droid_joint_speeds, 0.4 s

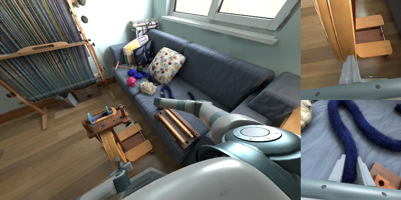R joints 41 37 -69 71 14 -71 -78, 687 -464 489, 38 -52 -77, -80 -60 0, 32. L joints 17 27 -86 114 -12 -89 -87, 355 87 445, 50 5 -86, 11 -99 0, 0. Torso joints 578. Base. Head -26 47. Camera 126 -36 1302, 61 -30 -73, -43 -90 0

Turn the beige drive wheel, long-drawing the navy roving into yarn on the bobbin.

[0.03, 0.05, 0.01, 0.11, 0.04, -0.08, -0.03, 0.79, 0.00, 0.00, 0.00, 0.00, 0.00, 0.00, 0.00, 1.00, 0.000, 0.000, 0.000, 0.000, 0.00, 0.00]
